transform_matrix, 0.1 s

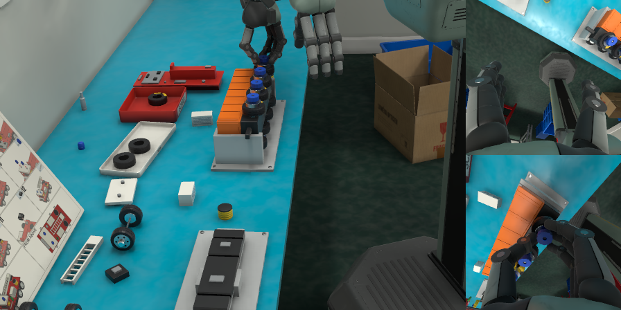R 405 -175 157, 1 0 -100, -96 -27 -1, 22, tips 0 -18 144, 23 11 145, 0 21 147, -23 12 145. L 421 243 318, 0 0 -100, 0 -100 0, 126, tips 0 76 145, 23 -74 147, 0 -74 147, -23 -74 147. Base. Camera 826 1428 808, -17 -86 -49, -97 24 -7
right matrix: 0.273 -0.962 0.010 0.405 -0.962 -0.273 0.002 -0.175 0.001 -0.010 -1.000 0.157; gripper: 0.022; thumb: 0.000 -0.018 0.144; index: 0.023 0.011 0.145; middle: 0.000 0.021 0.147; ring: -0.023 0.012 0.145
left matrix: 1.000 0.001 -0.002 0.421 0.001 -1.000 0.000 0.243 -0.002 0.000 -1.000 0.318; gripper: 0.126; thumb: 0.000 0.076 0.145; index: 0.023 -0.074 0.147; middle: 0.000 -0.074 0.147; ring: -0.023 -0.074 0.147
base: 0.000 0.000 0.000

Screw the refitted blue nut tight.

right matrix: -0.194 -0.981 0.004 0.405 -0.981 0.194 0.004 -0.177 -0.004 -0.003 -1.000 0.157; gripper: 0.007; thumb: 0.000 -0.012 0.142; index: 0.023 0.012 0.146; middle: 0.000 0.011 0.145; ring: -0.023 0.013 0.146
left matrix: 1.000 0.001 -0.001 0.420 0.001 -1.000 0.000 0.243 -0.001 0.000 -1.000 0.318
